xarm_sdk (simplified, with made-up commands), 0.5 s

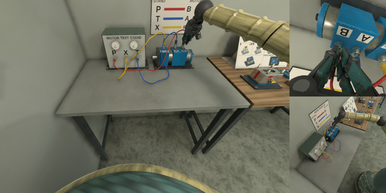R 1030 -5 1042, 55 22 -81, -35 94 2, 9. Camera 126 23 1323, 69 20 -69, 29 -96 0
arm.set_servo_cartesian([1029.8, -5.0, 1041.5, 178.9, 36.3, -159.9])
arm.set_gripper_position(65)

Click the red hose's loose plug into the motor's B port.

arm.set_servo_cartesian([1030.8, -5.6, 1045.6, 178.5, 33.4, -160.2])
arm.set_gripper_position(3)
